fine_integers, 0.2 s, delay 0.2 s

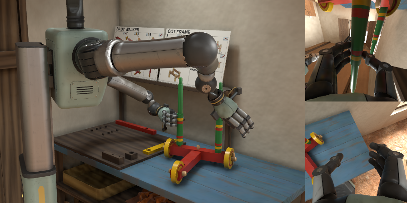R 606 -265 302, 64 -2 -77, 6 -100 7, 65, tips 0 -42 145, 23 41 147, 0 41 147, -23 41 147. L 591 226 205, 15 -99 -2, 99 15 0, 24, tips 0 22 144, 23 -20 147, 0 -20 146, -23 -20 147. Base. Camera -228 -1432 731, 37 90 -23, 93 -38 0
60561,-26470,30233,29056,1307,10518,6509,0,-4219,14468,2303,4068,14673,0,4060,14656,-2303,4057,14705,59062,22626,20476,11125,12892,-10936,2402,0,2183,14431,2303,-1970,14665,0,-1989,14605,-2303,-1997,14657,0,0,0

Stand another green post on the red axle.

60568,-26448,30233,29063,1303,10524,6622,0,-4306,14458,2303,4103,14675,0,4096,14659,-2303,4047,14708,59048,22605,19646,11123,12883,-10938,929,0,-25,13528,2303,-523,14182,0,-891,14247,-2303,-662,14200,1,-3,-1
